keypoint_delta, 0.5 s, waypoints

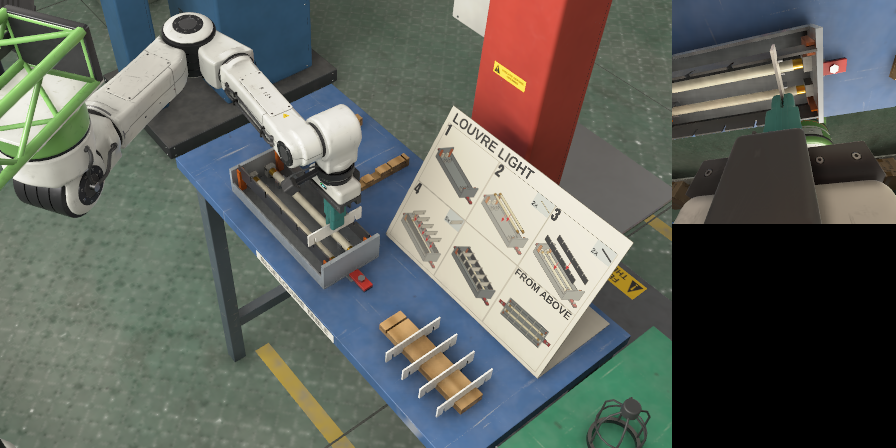R -8 1133 1016, 0 100 0, 60 0 -80, 2. Base. Camera 2061, 0 75 66, 100 1 0

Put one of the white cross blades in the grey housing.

R499500502503499497497499504 B500500500
